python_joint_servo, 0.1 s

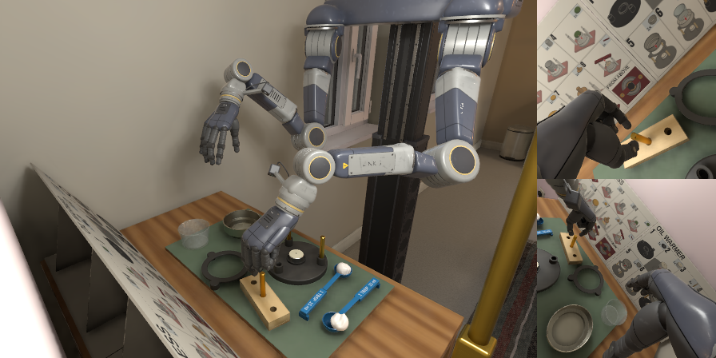R joints -19 30 36 108 10 -102 -39, 500 -199 1075, 5 2 -100, 90 43 6, 96, tips 15 -12 123, 21 106 124, 4 106 125, -13 107 122, -28 104 102. L joints 16 43 -53 63 21 -57 21, 632 86 931, 0 0 -100, -98 20 0, 10, tips 15 -29 124, 16 -64 125, 6 -44 74, -10 -40 66, -21 -39 59. Torso joints 716. Base. Camera 971 484 1364, -62 -67 -41, -73 68 -2
right.servo_j([-0.331, 0.521, 0.634, 1.882, 0.169, -1.777, -0.689])
right.gripper.move(0.096)
right.move_thumb(0.015, -0.012, 0.123)
right.move_index(0.021, 0.106, 0.124)
right.move_middle(0.004, 0.106, 0.125)
right.move_ring(-0.013, 0.107, 0.122)
right.move_little(-0.028, 0.104, 0.102)
left.servo_j([0.282, 0.759, -0.929, 1.102, 0.360, -0.997, 0.375])
left.gripper.move(0.010)
left.move_thumb(0.015, -0.029, 0.124)
left.move_index(0.016, -0.064, 0.125)
left.move_middle(0.006, -0.044, 0.074)
left.move_ring(-0.010, -0.040, 0.066)
left.move_little(-0.021, -0.039, 0.059)
torso.move(0.716)
base.move(0.000, 0.000, 0.000)

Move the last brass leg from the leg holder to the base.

right.servo_j([-0.331, 0.520, 0.634, 1.882, 0.170, -1.776, -0.689])
left.servo_j([0.276, 0.747, -0.939, 1.063, 0.354, -0.949, 0.379])
left.gripper.move(0.009)
left.move_thumb(0.015, -0.029, 0.125)
left.move_index(0.015, -0.065, 0.125)
left.move_ring(-0.010, -0.040, 0.065)
